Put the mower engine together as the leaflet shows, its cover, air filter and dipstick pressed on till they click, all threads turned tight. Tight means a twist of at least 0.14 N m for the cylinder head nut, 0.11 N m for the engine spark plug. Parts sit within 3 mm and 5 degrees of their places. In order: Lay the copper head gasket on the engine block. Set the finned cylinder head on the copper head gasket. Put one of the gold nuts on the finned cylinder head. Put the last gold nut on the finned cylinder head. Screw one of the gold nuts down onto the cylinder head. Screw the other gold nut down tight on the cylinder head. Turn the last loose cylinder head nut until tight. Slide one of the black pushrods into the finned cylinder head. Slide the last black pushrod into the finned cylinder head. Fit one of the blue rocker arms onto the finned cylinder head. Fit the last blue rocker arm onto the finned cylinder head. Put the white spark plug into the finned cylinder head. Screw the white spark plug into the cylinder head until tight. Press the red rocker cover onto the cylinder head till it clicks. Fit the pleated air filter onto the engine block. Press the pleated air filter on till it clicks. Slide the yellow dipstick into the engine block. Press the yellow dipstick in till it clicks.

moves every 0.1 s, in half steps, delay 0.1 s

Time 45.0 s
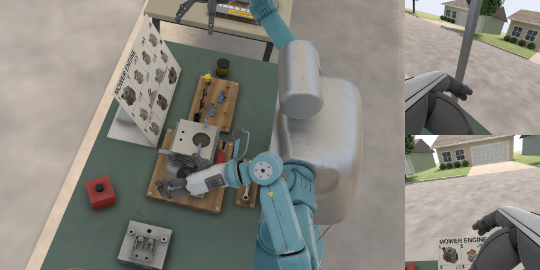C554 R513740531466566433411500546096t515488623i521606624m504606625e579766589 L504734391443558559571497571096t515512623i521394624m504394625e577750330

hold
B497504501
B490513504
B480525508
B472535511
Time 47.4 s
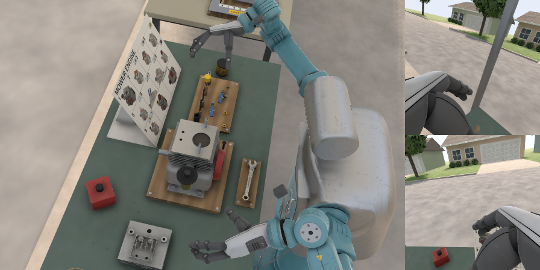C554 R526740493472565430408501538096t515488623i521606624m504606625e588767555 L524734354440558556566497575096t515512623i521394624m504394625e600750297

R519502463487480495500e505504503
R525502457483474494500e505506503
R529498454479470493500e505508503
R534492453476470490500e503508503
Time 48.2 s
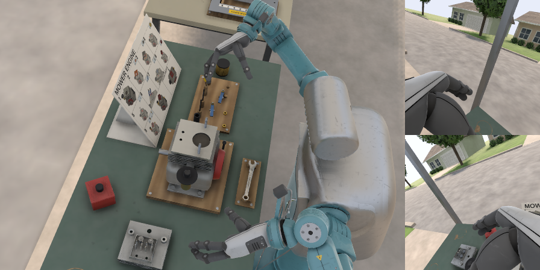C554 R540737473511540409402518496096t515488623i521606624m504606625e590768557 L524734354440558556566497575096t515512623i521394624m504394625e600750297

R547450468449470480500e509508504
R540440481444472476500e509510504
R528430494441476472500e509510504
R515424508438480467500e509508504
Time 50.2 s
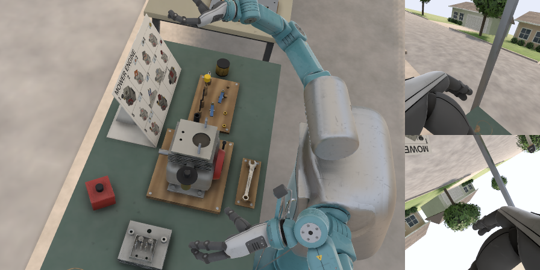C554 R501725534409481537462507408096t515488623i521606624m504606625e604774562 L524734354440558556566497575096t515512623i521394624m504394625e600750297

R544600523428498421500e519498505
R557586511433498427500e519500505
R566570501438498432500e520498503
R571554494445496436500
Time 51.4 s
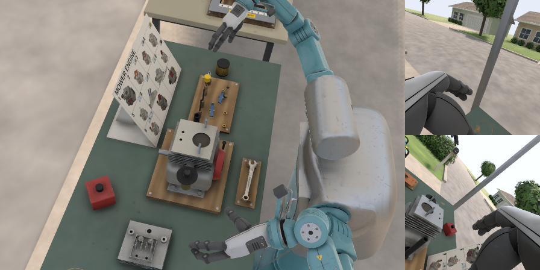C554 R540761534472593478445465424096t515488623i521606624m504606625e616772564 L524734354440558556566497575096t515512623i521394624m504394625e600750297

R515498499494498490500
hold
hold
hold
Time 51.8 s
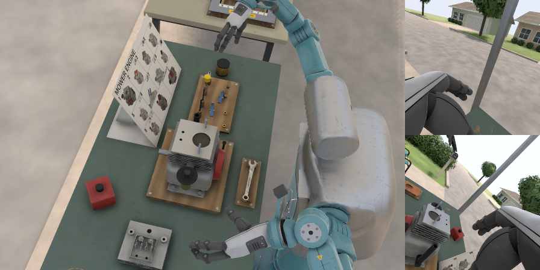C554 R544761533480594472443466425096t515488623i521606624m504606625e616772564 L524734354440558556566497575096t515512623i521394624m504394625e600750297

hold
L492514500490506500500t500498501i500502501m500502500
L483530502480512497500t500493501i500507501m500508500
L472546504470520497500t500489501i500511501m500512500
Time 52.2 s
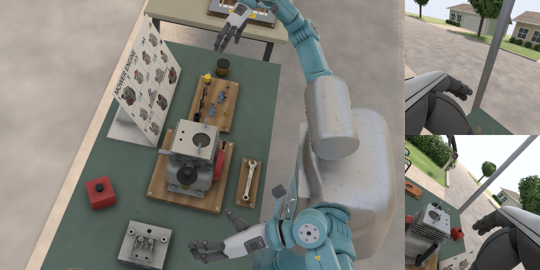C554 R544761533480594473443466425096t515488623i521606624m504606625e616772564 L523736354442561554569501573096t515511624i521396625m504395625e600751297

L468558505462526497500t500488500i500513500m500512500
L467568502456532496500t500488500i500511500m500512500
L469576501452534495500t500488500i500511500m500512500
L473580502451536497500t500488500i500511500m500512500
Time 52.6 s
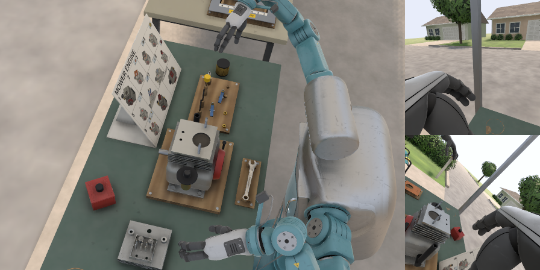C554 R544761533480594473443466425096t515488623i521606624m504606625e616772564 L516750354455577544582517554070t515496624i521412625m504411625e594757296

L479582503453538497500t500485500m500504500
L483584502455540498500t500499500i500501500m500501500
L487584501455540498500t500498500i500503500m500502500e455598516
L491584502455540500500t501481496i500515497m500510498e478588515
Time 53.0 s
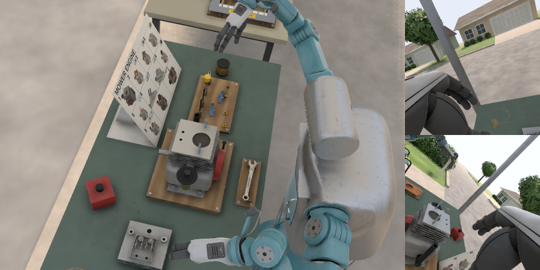C554 R544761533480594473443466425096t515488623i521606624m504606625e616772564 L512769354467590527594529520051t515485624i521420625m504418625e584774297

L498586501457542500500t499500500i500501500m500502500e494584517
L507596497466536496500t500505500
L514606491474526490500m500497501
L522610487483516486500
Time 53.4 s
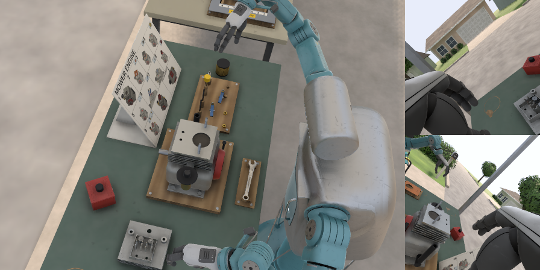C554 R544761533480594473443466425096t515488623i521606624m504606625e616772564 L513789353473596509595528485046t515483624i521422625m504421625e582794301

L526612484490506483500
L529614480493500484500
L527610480495498486500
L525602483495500486500
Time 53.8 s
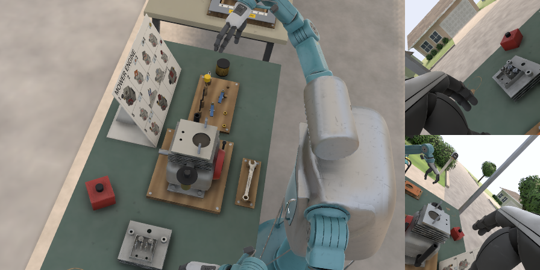C554 R544761533480594473443466425096t515488623i521606624m504606625e616772564 L519814349485599503597515479050t515485624i521421625m504421625e592813307

L522592485496500483500
L517578488498500483500
L513564489497500485500
L508550494498500489500
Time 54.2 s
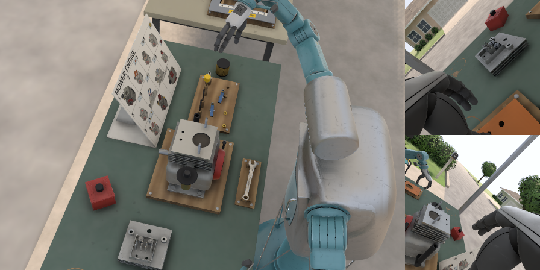C554 R544761533480594473443466425096t515488623i521606624m504606625e616772564 L524833346496600500598504479050t515485624i521421625m504421625e604820311

L504536499
L502518500
L500504500
hold
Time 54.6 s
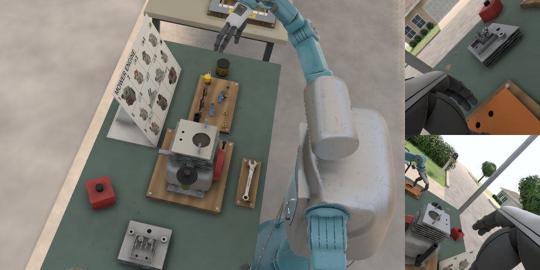C554 R544761533480594473443466425096t515488623i521606624m504606625e616772564 L525839345500600500598500479050t515485624i521421625m504421625e608822313

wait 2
L500512500
L500526500
L500526500500498498500
L500520500
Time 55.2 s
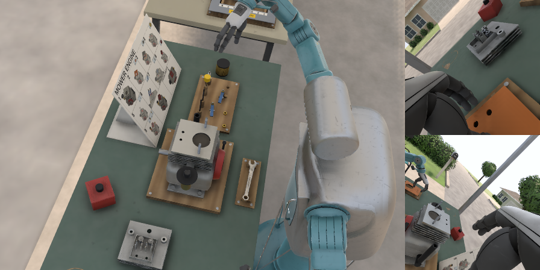C554 R544761533480594473443466425096t515488623i521606624m504606625e616772564 L525842345500600500598500479050t515485624i521421625m504421625e609823314

L500510500500500500500
hold
hold
Lt500499501i500503500m500503500
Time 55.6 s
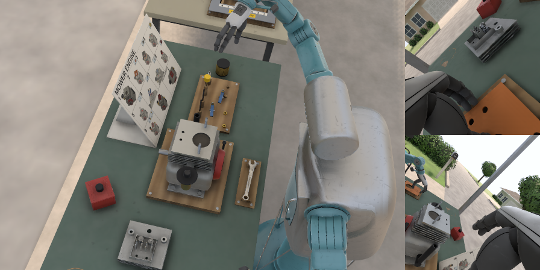C554 R544761533480594473443466425096t515488623i521606624m504606625e616772564 L525844345500600500598500480050t515486624i521421625m504421625e610823314

Li500505500m500505500
Lt500499500i500501500m500501500
Lt500493499i500502499
Lt500492499i500503499m500501499
Lt500492499
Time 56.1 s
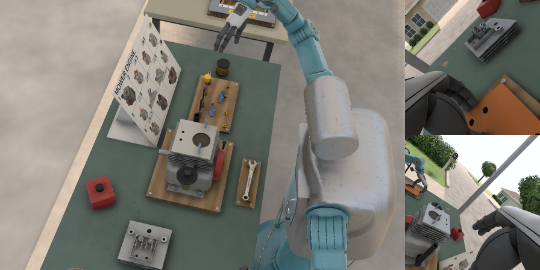C554 R544761533480594473443466425096t515488623i521606624m504606625e616772564 L525844345500600500598500480046t515483624i521423625m504422625e610823314

Li500503500m500503500
Lt500495499i500503500m500503500
Lt500494499i500504500
Lt501492499
Lt501491499i500504500m500503500
Lt501490499
Lt501489498i500505499m500504499
L500502500t501488498i500506499
L498498500
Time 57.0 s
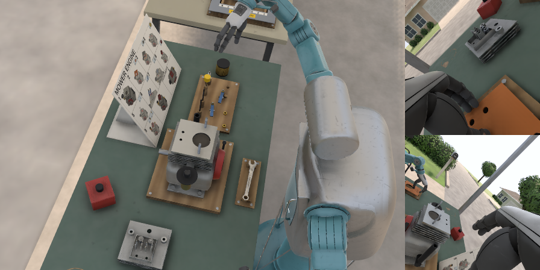C554 R544761533480594473443466425096t515488623i521606624m504606625e616772564 L525844345500600500598500480040t515480624i521427625m504424625e610823314

L498496500
L500490500
L500484500
L500480498
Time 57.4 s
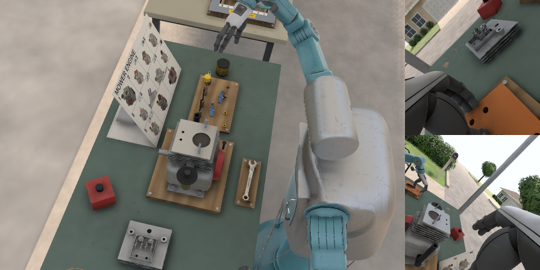C554 R544761533480594473443466425096t515488623i521606624m504606625e616772564 L525842345500600500598500479040t515480624i521427625m504424625e609823314

L500476498
L500484500
L500494500
hold
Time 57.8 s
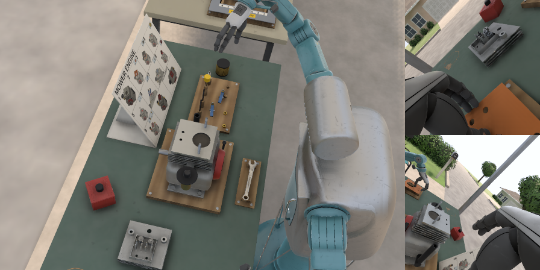C554 R544761533480594473443466425096t515488623i521606624m504606625e616772564 L525839345500600500598500480040t515480624i521426625m504424625e607822313

hold
L493492513
L485482527
R500500500 L480472542
L475466554
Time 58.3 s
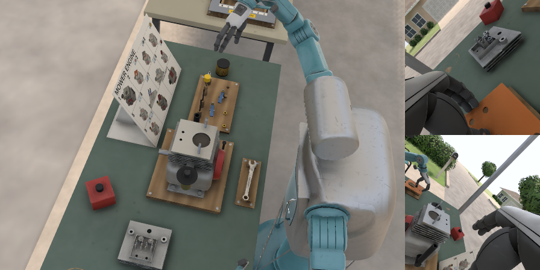C554 R544761533480594473443466425096t515488623i521606624m504606625e616772564 L523836349500600500598500480040t515480624i521427625m504424625e603821312

L469458562e411486504
L465454568e400488515
L465452572e395488529
L466452574e396486539
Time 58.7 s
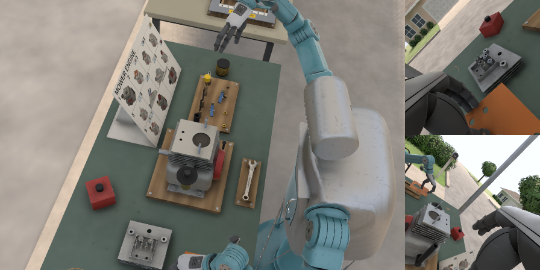C554 R544761533480594473443466425096t515488623i521606624m504606625e616772564 L516827363500600499598499480040t515480624i521427625m504424625e585818313

L468450577e399470536
L470450575e407452529
L474450576e413444531
L478450577e418442536
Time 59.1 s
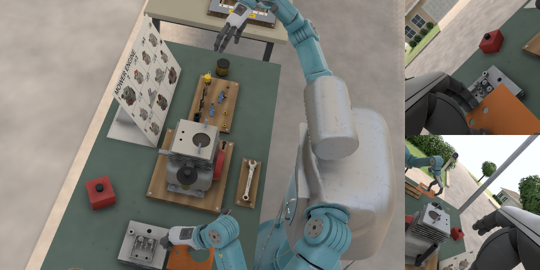C554 R544761533480594473443466425096t515488623i521606624m504606625e616772564 L509817379501600499598499480040t515480624i521426625m504424625e563811320

L478448577e422438541
L480448577e430434545
L482448578e438430547
L485450579e445426549
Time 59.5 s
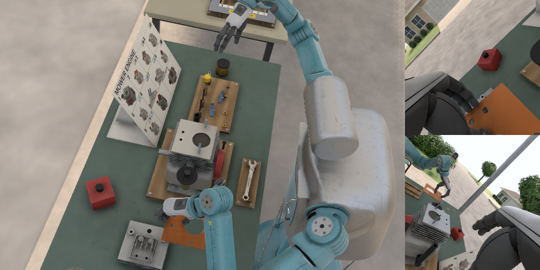C554 R544761533480594473443466425096t515488623i521606624m504606625e616772564 L505806396501600499598499480040t515480624i521427625m504424625e546798329

L490450578e453422551
L494448579e461418552
L498448580e469416554
L502450581e476416558
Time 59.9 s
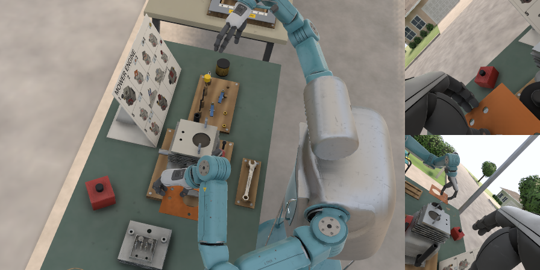C554 R544761533480594473443466425096t515488623i521606624m504606625e616772564 L502796413500600499598499480039t515480624i521426625m504424625e535781341

L503452581e481422561
L503454581e486436567
L505462583e491454574
L510472587e495466581
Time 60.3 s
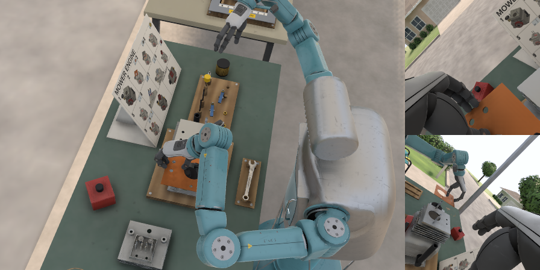C554 R544761533480594473443466425096t515488623i521606624m504606625e616772564 L503786431501600500598499480039t515480624i521426625m504424625e530764355

L516482590e499474582
L518492590e507464576
L517498584e513454565
L517496574e515464557
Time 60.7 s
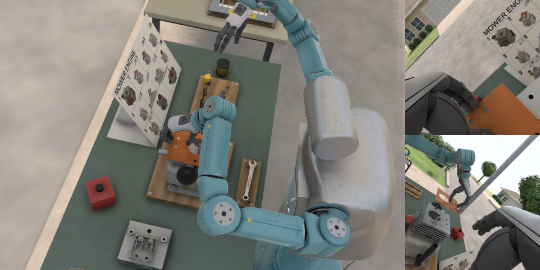C554 R544761533480594473443466425096t515488623i521606624m504606625e616772564 L506783450501600499598499480039t515480624i521426625m504424625e530756373

L514498563e514480555
L510500552
L509502539
L506504526
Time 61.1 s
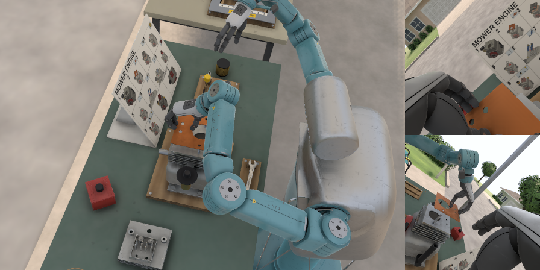C554 R544761533480594473443466425096t515488623i521606624m504606625e616772564 L509783463500600500598499480039t515480624i521426625m504424625e534751385

L503502513
hold
hold
hold
L500506500502500500500
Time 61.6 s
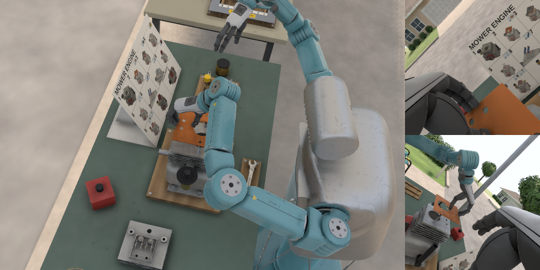C554 R544761533480594473443466425096t515488623i521606624m504606625e616772564 L510783466500600500598500480039t515480624i521426625m504424625e534751389

L500512500
L500514500
L500510500
L500510500
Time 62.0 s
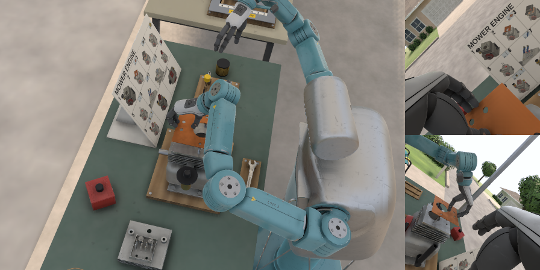C554 R544761533480594473443466425096t515488623i521606624m504606625e616772564 L510785466500600501598500480039t515480624i521426625m504424625e534752388

L500510500
hold
hold
hold
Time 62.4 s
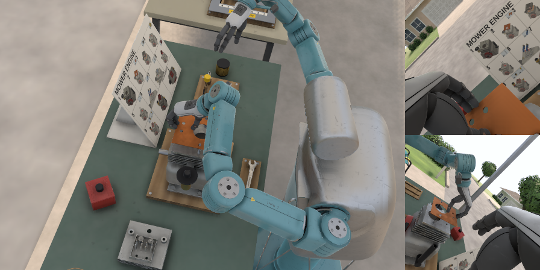C554 R544761533480594473443466425096t515488623i521606624m504606625e616772564 L510787466500600501598500480039t515480624i521427625m504424625e533753388

L500512500
L500526500
L502536500
L502536500
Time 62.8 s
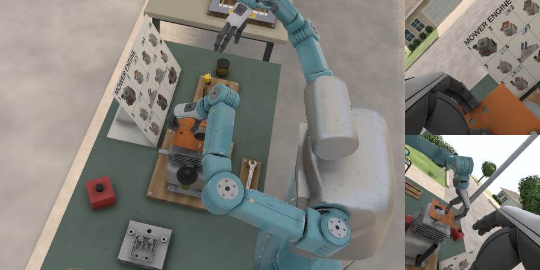C554 R544761533480594473443466425096t515488623i521606624m504606625e616772564 L510791466500600501598500479039t515480624i521426625m504424625e533755388

L500532500
L500526500
L500518500
L500512500
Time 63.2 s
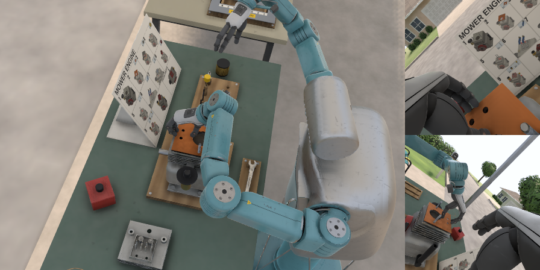C554 R544761533480594473443466425096t515488623i521606624m504606625e616772564 L510798466500600501598500480039t515480624i521427625m504424625e532759388

L500506500
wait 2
L502502500t501490498i500505499m500504499
Lt500497500i500501500m500501500
Lt500504500i500495500m500497500
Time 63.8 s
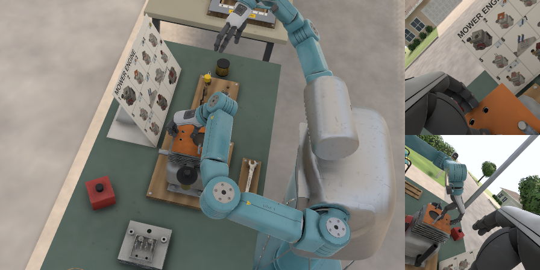C554 R544761533480594473443466425096t515488623i521606624m504606625e616772564 L510799466500600501598500480040t515480624i521426625m504424625e532760387

L500502500t500507500i500493500m500496500
Lt500508500i500493500m500496500
Lt500508500
Li500499500
